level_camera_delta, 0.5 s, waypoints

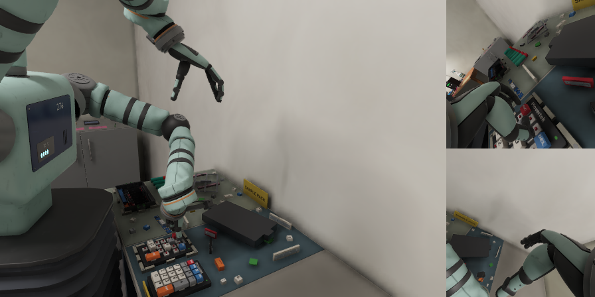R -59 72 613, 0 100 0, 99 0 12, 81, tips 13 -10 103, 18 89 104, 3 90 105. L -125 467 655, 6 100 0, 49 -2 -87, 15, tips 14 -19 91, 14 -58 92, 6 -37 56. Base. Camera 1297, 1 30 95, 100 -2 0

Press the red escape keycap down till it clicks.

R500500500 L510506486500501488502t500501500i500498500m500500505
